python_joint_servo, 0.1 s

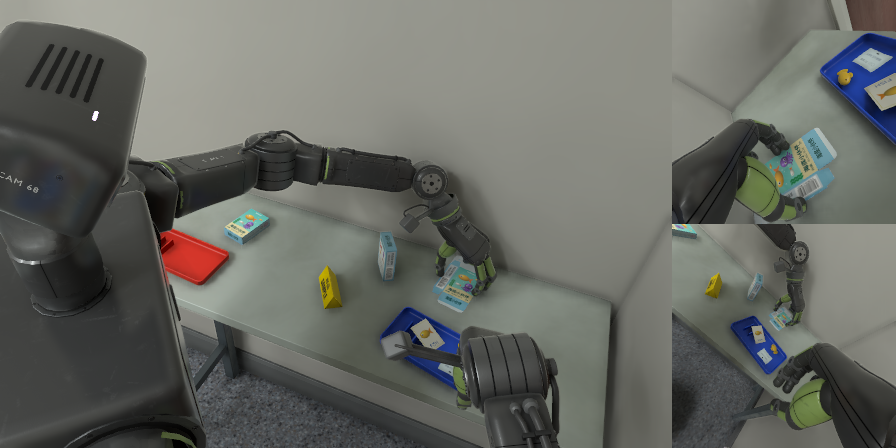R joints 85 54 -79 123 79 -63 21, 423 -111 172, 0 -1 -100, 64 77 0, 14, tips 15 33 125, 24 61 126, 6 61 125, -10 40 66, -21 39 60. L joints 72 32 -80 55 103 -51 -45, 632 179 14, 2 0 -100, -55 84 -1, 64, tips 15 -5 124, 24 -84 125, 6 -84 125, -10 -40 66, -22 -39 59. Torso joints 381. Base. Camera 119 -391 773, 30 70 -65, 93 -38 1
right.servo_j([1.490, 0.936, -1.372, 2.147, 1.375, -1.105, 0.369])
right.gripper.move(0.014)
right.move_thumb(0.015, 0.033, 0.125)
right.move_index(0.024, 0.061, 0.126)
right.move_middle(0.006, 0.061, 0.125)
right.move_ring(-0.010, 0.040, 0.066)
right.move_little(-0.021, 0.039, 0.060)
left.servo_j([1.260, 0.555, -1.400, 0.961, 1.791, -0.895, -0.784])
left.gripper.move(0.064)
left.move_thumb(0.015, -0.005, 0.124)
left.move_index(0.024, -0.084, 0.125)
left.move_middle(0.006, -0.084, 0.125)
left.move_ring(-0.010, -0.040, 0.066)
left.move_little(-0.022, -0.039, 0.059)
torso.move(0.381)
base.move(0.000, 0.000, 0.000)

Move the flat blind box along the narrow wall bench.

right.servo_j([1.490, 0.935, -1.372, 2.146, 1.376, -1.105, 0.368])
right.move_thumb(0.015, 0.033, 0.124)
right.move_little(-0.021, 0.039, 0.059)
left.servo_j([1.254, 0.555, -1.398, 0.959, 1.793, -0.890, -0.790])
left.gripper.move(0.045)
left.move_thumb(0.015, -0.011, 0.124)
left.move_index(0.024, -0.079, 0.125)
left.move_middle(0.006, -0.083, 0.125)
left.move_little(-0.021, -0.039, 0.059)
